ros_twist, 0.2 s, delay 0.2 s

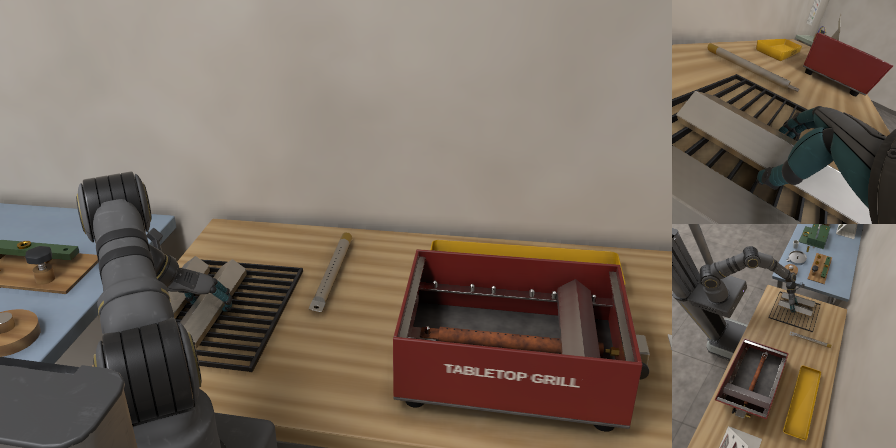R 559 168 844, 42 0 -91, 0 -100 0, 55, tips 14 4 105, 20 72 105, 5 72 106. Base. Camera -502 -377 1621, 85 23 -47, 23 -97 -4

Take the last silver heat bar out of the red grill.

twist: {linear: {x: 0.002, y: -0.002, z: -0.002}, angular: {x: 0.00, y: 0.00, z: 0.00}}
gripper: {position: 0.064}
thumb: {thumb_x: -0.005, thumb_y: 0.011, thumb_z: 0.000}
index: {index_x: 0.000, index_y: 0.000, index_z: 0.000}
middle: {middle_x: 0.000, middle_y: 0.000, middle_z: 0.000}
cmd_vel: {linear: {x: 0.000, y: 0.000}, angular: {z: 0.00}}
